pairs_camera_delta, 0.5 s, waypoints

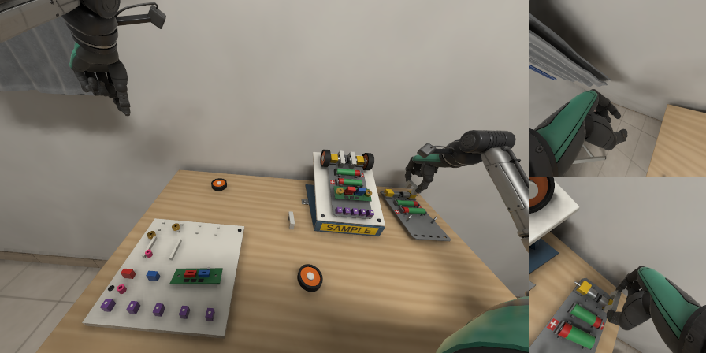R 479 24 606, 6 82 58, 3 -58 82, 24, tips 14 20 124, 14 72 125, 6 45 63, -10 43 56, -22 42 51. L -331 -162 438, -6 81 58, 74 43 -52, 12, tips 15 -28 124, 15 -66 125, 6 -44 74, -10 -40 66, -21 -39 59. Base. Head -20 26. Camera 1265, 6 -81 -58

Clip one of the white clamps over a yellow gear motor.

R: position x=+3 y=+5 z=+5 rotation rx=+0.4 ry=+0.5 rz=+0.0 grip=-15 thumb thumb_x=+2 thumb_y=+29 thumb_z=-8 index index_x=+5 index_y=-29 index_z=-9 middle middle_x=+0 middle_y=+0 middle_z=+0 ring ring_x=+0 ring_y=+0 ring_z=+0 little little_x=+1 little_y=-1 little_z=+1 | L: position x=+0 y=+0 z=+0 grip=+1 thumb thumb_x=+0 thumb_y=+0 thumb_z=+0 index index_x=+1 index_y=+0 index_z=+0 middle middle_x=+0 middle_y=+0 middle_z=+0 ring ring_x=+0 ring_y=+0 ring_z=+0 little little_x=+1 little_y=+0 little_z=+0 | base forward=+0 left=+0 turn_left=+0.0
